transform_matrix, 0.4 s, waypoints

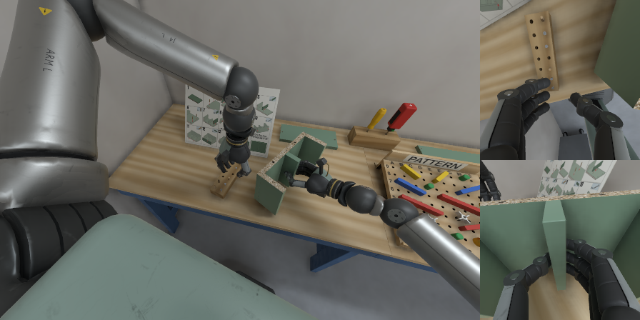R 554 28 103, 34 86 -37, 93 -36 1, 11, tips 0 -17 145, 23 12 146, 0 12 147, -23 12 146. L 438 207 155, 2 11 -99, -23 -97 -11, 32, tips 0 26 145, 23 -24 147, 0 -24 147, -23 -24 146. Base. Camera 125 33 636, 57 27 -77, 43 -90 0
right matrix: 0.124 0.932 0.340 0.554 0.349 -0.362 0.864 0.028 0.929 0.011 -0.370 0.103; gripper: 0.011; thumb: 0.000 -0.017 0.145; index: 0.023 0.012 0.146; middle: 0.000 0.012 0.147; ring: -0.023 0.012 0.146
left matrix: 0.972 -0.233 0.022 0.438 -0.234 -0.967 0.105 0.207 -0.003 -0.107 -0.994 0.155; gripper: 0.032; thumb: 0.000 0.026 0.145; index: 0.023 -0.024 0.147; middle: 0.000 -0.024 0.147; ring: -0.023 -0.024 0.146
base: 0.000 0.000 0.000

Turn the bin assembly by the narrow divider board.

right matrix: 0.114 0.934 0.339 0.554 0.350 -0.357 0.866 0.028 0.930 0.020 -0.368 0.098; gripper: 0.000; thumb: 0.000 0.017 0.125; index: 0.023 -0.009 0.135; middle: 0.000 -0.009 0.137; ring: -0.023 -0.009 0.136
left matrix: 0.971 -0.238 0.019 0.437 -0.238 -0.966 0.105 0.207 -0.006 -0.107 -0.994 0.155; gripper: 0.031; thumb: 0.000 0.025 0.144; index: 0.023 -0.024 0.146; middle: 0.000 -0.023 0.146
base: 0.000 0.001 0.000
